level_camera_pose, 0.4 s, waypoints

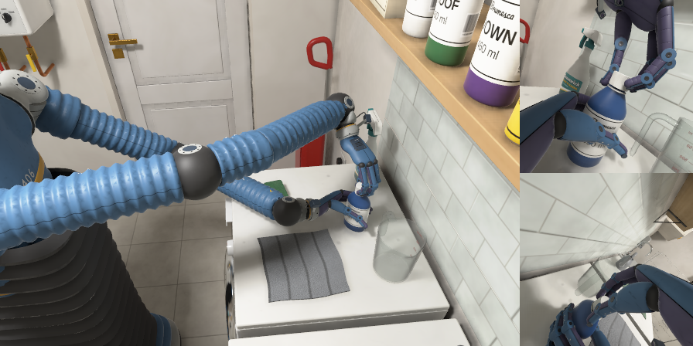R 272 738 794, 8 98 -19, 39 -21 -90, 30, tips 16 18 145, 23 60 142, 6 66 142, -10 58 138. L 287 833 766, 88 30 -37, -43 15 -89, 41, tips 15 -12 145, 22 -69 141, 6 -67 142, -11 -74 138. Camera 899, -2 65 76, 100 3 0
R568684448508598481539479410030t500500500i500500500m500500500r500500500 L572708441588530463457515411041t500500500i500500500m500500500r500500500

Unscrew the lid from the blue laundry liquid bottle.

R568685448510598482546480414014t499517500i498486494m500491496r500496498 L572708442588531463457515411026t501471500i500510499m500511496r501508498
